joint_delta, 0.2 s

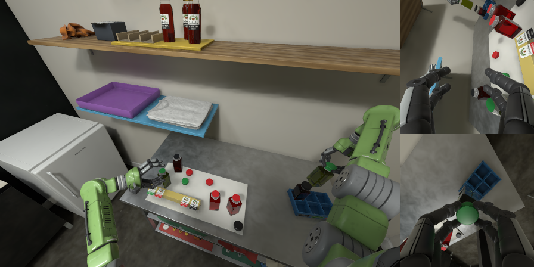R joints 45 48 48 11 60 -142 160, 504 -594 298, 1 9 -100, -84 -53 -6, 20, tips 19 -18 146, 18 18 146, -18 19 145, -18 -19 145. L joints 29 -19 59 59 115 -114 -29, 536 169 245, 46 -86 -22, -34 6 -94, 63, tips 18 40 147, 18 -40 147, -18 -40 147, -18 40 146. Torso joints 771. Base. Camera 119 -5 827, 76 -2 -65, -3 -100 0

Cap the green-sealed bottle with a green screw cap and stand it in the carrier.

R513524412531415580515485t499519492i503472487m503470485r503530485 L501497507491500500496500t500500499i500500500m500500500r500500500 B500500500
